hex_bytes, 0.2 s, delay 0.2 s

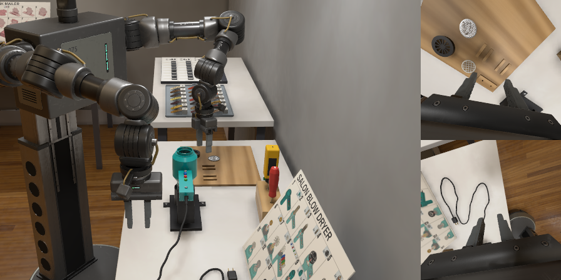R -150 649 922, 0 100 0, -100 0 -7, 29. L -4 777 1593, 1 100 -5, 48 -5 -87, 60. Base. Camera 900, 1 43 90, 100 -2 0

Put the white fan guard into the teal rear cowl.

800800800800800800BD378770690183680E90374D800800800
